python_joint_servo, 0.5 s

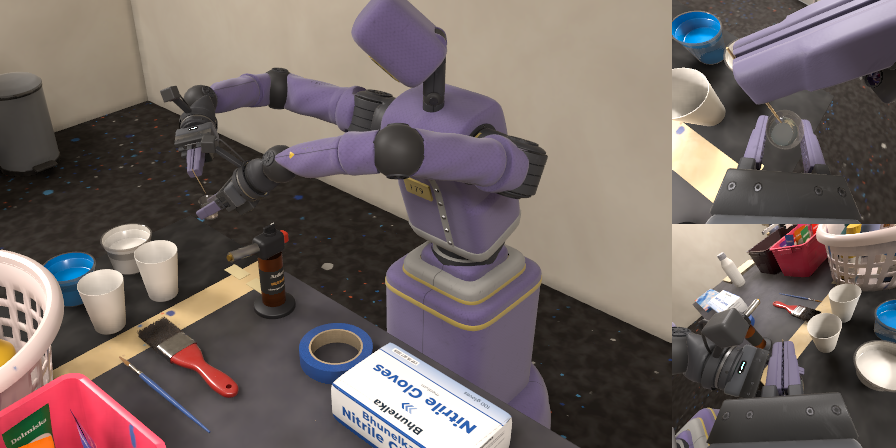R joints -53 94 84 100 143 -44 -38, 471 -242 188, 63 72 -30, 69 -69 -21, 1. L joints 133 -12 -114 77 81 -21 -131, 454 -241 105, 40 -72 -58, -87 -49 0, 35. Torso joints 71. Camera 1104 794 792, -58 -63 -52, -72 70 -4
right.servo_j([-0.926, 1.649, 1.458, 1.752, 2.493, -0.775, -0.668])
right.gripper.move(0.001)
left.servo_j([2.319, -0.202, -1.995, 1.341, 1.419, -0.358, -2.295])
left.gripper.move(0.035)
torso.move(0.071)

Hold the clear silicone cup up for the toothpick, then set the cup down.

right.servo_j([-0.926, 1.649, 1.458, 1.751, 2.494, -0.777, -0.669])
right.gripper.move(0.000)
left.servo_j([2.321, -0.200, -1.995, 1.346, 1.414, -0.358, -2.287])
left.gripper.move(0.034)
